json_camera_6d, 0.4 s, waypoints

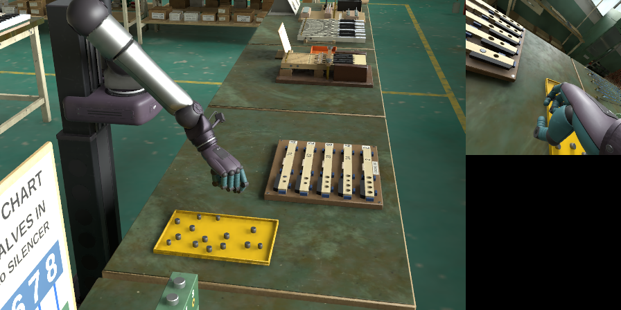R -11 100 1555, 1 91 42, 83 23 -51, 13, tips 17 27 107, 17 67 108, 6 43 74, -10 40 66, -22 39 59. Base. Camera 1621, 0 -91 -42
{"arm": {"position": [-0.011, 0.100, 1.555], "rotation": [0.559, -0.354, 0.750, 0.829, 0.233, -0.508], "gripper": 0.013, "thumb": [0.017, 0.027, 0.107], "index": [0.017, 0.067, 0.108], "middle": [0.006, 0.043, 0.074], "ring": [-0.010, 0.040, 0.066], "little": [-0.022, 0.039, 0.059]}, "base": [0.000, 0.000, 0.000]}

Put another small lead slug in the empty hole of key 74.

{"arm": {"position": [-0.086, 0.144, 1.510], "rotation": [0.569, -0.351, 0.743, 0.822, 0.238, -0.517], "gripper": 0.013, "thumb": [0.018, 0.027, 0.107], "index": [0.017, 0.067, 0.108], "middle": [0.007, 0.043, 0.074], "ring": [-0.010, 0.040, 0.066], "little": [-0.021, 0.039, 0.058]}, "base": [0.000, 0.000, 0.000]}
